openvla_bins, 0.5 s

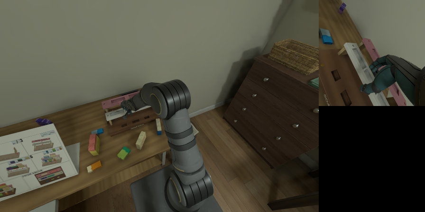R -197 29 818, -3 54 84, -69 -62 38, 49, tips 12 9 105, 20 71 105, 5 70 105. Base. Camera 735, 0 -67 -74

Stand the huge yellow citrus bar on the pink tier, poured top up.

85 158 95 130 79 73 155 128 128 128 128 128 128 128 128 128 128 128 128
